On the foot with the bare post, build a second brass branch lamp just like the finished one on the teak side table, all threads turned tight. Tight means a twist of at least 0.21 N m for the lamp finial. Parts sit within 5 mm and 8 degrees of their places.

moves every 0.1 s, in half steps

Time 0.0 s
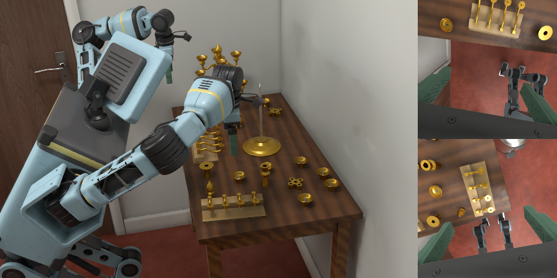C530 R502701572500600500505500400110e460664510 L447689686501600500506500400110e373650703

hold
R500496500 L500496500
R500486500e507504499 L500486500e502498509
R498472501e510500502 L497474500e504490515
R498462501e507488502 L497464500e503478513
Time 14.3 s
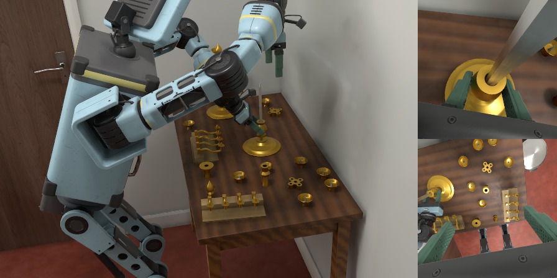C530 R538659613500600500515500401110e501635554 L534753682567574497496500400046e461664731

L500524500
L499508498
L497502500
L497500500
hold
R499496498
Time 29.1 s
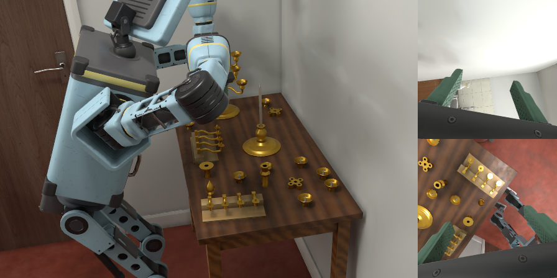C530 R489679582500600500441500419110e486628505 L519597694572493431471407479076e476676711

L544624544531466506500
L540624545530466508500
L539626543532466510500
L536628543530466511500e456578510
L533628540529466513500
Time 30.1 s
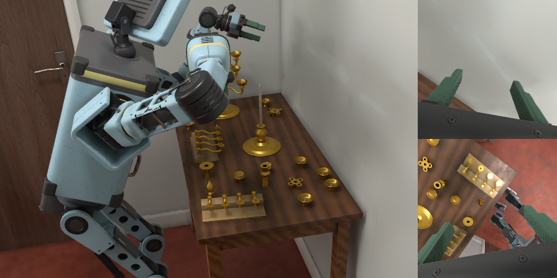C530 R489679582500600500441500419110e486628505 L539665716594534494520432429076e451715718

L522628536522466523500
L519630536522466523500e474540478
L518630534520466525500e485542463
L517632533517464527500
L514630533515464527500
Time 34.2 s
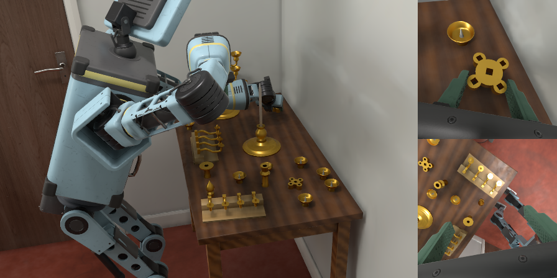C530 R489679582500600500441500419110e486629505 L554760749527570566593498464058e462719700

L491422461502530499500e452532524
L486416449502536499500e451530522
L481404440502540499500e455522524
L477402428500542500500e464516525
L476398424500544500500
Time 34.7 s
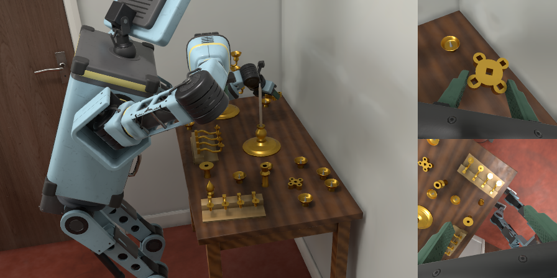C530 R489679582500600500441500419110e486628505 L550738736547570555577498437058e450726706

L476400418500546500500
L475402417502546499500
L472404414502546499500
L470406411500546500500
L469408409500546500500
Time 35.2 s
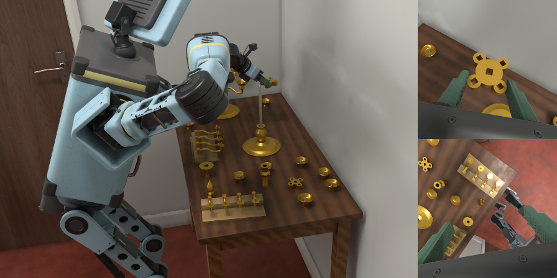C530 R489679582500600500441500419110e486629505 L541710711566569529541499409058e448724710

L468410405499546498500
L465418402499544498500e530476499
L465428402500542500500e529470504
L471458418502536499500e513474515
L478488443499528498500e495488522
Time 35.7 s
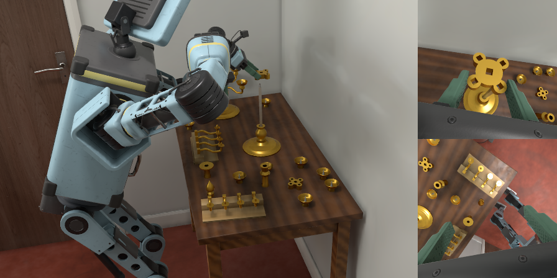C530 R489679582500600500441500419110e486628505 L531692686572569503503500400058e455718711

L489504471e491498518
L497502490499506498500
hold
L500498500500500500500
L500498500
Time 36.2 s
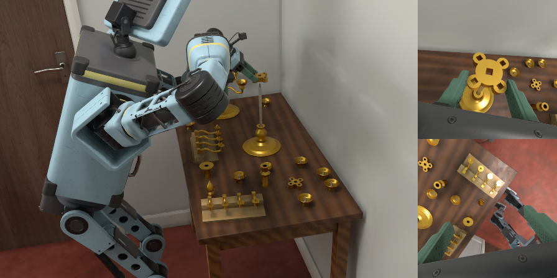C530 R489679582500600500441500419110e486628505 L529693683572569497496500400058e453717714

L500500500
L500510500
L499522498
L499528498
L500524500
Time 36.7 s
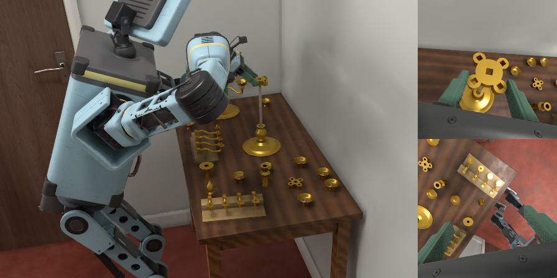C530 R489679582500600500441500419110e486629505 L529697682572569497496500400058e451720714

L500518500
L500512500
L499510498
L499508498
hold
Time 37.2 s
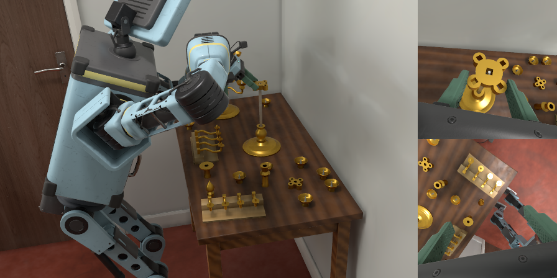C530 R489679582500600500441500419110e486628505 L529701682572569497496500400058e448722714

hold
hold
L500524500
L500552500
L500570500
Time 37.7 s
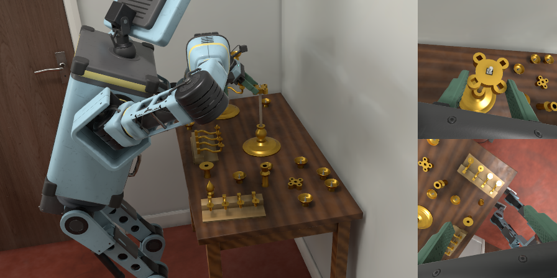C530 R489679582500600500441500419110e486629505 L529707682572569497496500400058e445725714

L500572500
L500576500
L500576500
L500576500
L500574500
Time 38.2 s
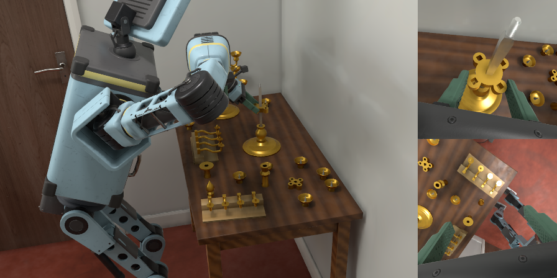C530 R489679582500600500441500419110e486628505 L530727682572569497496499400058e432732713

L500572500
L500564500
L500548500
L500528500
hold
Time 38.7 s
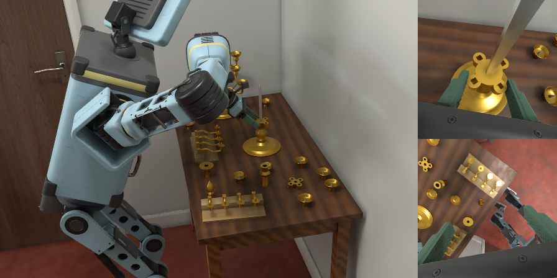C530 R489679582500600500441500419110e486628505 L530741682572569497496499400058e425736711

L500502500
hold
hold
L500500500500500500510
hold
hold
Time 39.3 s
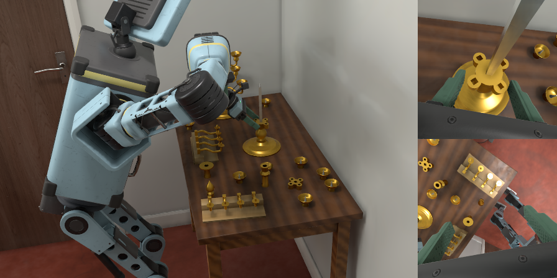C530 R489679582500600500441500419110e486628505 L530742682572569497496499400068e424736711

hold
L492490499
L473474499
L456456500500502500500
L447444502500506500500
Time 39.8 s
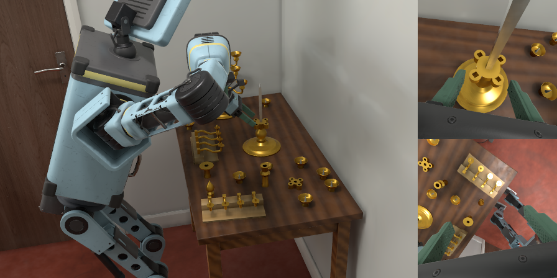C530 R489679582500600500441500419110e486629505 L525737682572569497496499400068e422735713

L452446501500520503500
L463456497502542506500
L469462497502558506500
L469464500501564507500
L467466501501564507500
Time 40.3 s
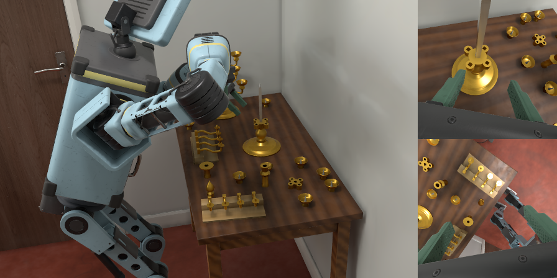C530 R489679582500600500441500419110e486629505 L514725682563572472459501409068e419725728

L464468504502564506500
L461470509504564505460
L459474513505564506460
L456480516505564506460e509468521
L453488518505564503500
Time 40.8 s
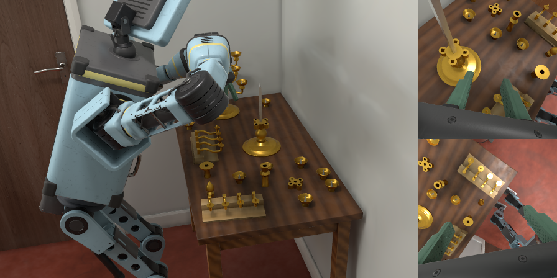C530 R489679582500600500441500419110e486628505 L503719685534577447415501447037e420712738

L450496521505566503500
L450506524507566502500
L452512524507566502500e510474515
L455520524507566502500e510466518
L457524523507566499500e508456522
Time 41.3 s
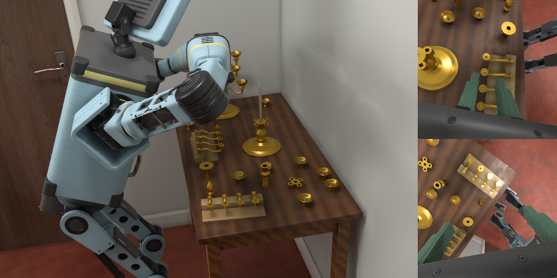C530 R489679582500600500441500419110e486628505 L490721691498582442400501506026e422705742

L458530525509566498500e508452522
L462534524509566498500e513456518
L464536522506566498500e516460513
L467540520505566496500e515470508
L470542520506566495500e517478504
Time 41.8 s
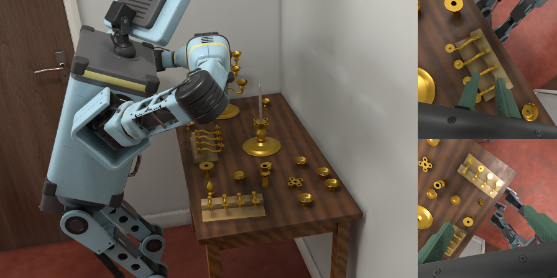C530 R489679582500600500441500419110e486628505 L480730698468585459422501562026e425694746

L473544520506566495500e518480503
L474544519505568493500e517486499
L477546516504568492500e514492498
L480546514504566492500e513496497
L481544511503556495500e507502496
